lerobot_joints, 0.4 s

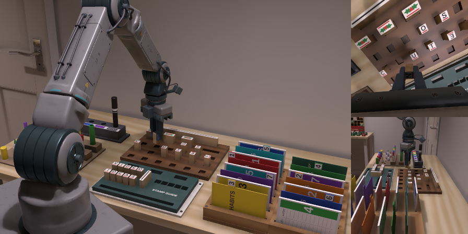R joints -30 44 -6 95 6 41 24, 554 242 894, 0 0 -100, -4 -100 0, 17. Torso joints 559. Base. Camera -272 -719 1532, 63 66 -41, 73 -69 1
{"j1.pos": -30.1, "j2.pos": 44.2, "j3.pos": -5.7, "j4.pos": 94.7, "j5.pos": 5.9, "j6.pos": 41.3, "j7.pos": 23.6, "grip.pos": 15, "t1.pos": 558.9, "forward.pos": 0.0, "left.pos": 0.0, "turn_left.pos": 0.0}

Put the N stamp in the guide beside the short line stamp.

{"j1.pos": -32.6, "j2.pos": 35.0, "j3.pos": -15.2, "j4.pos": 116.4, "j5.pos": 17.6, "j6.pos": 30.8, "j7.pos": 49.6, "grip.pos": 9, "t1.pos": 558.9, "forward.pos": -0.1, "left.pos": 0.0, "turn_left.pos": 0.0}
